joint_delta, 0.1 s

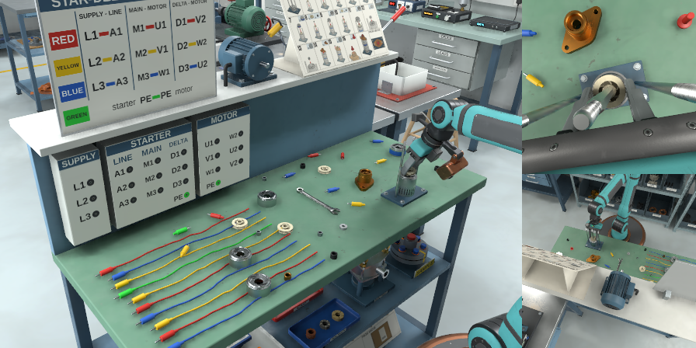R joints 14 -24 123 9 57 160, 495 -77 98, 42 3 -91, 6 -100 0, 43. Base. Camera -304 1097 811, 70 -53 -48, -60 -80 2

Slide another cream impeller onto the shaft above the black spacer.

R501500508501493498494 B500500500
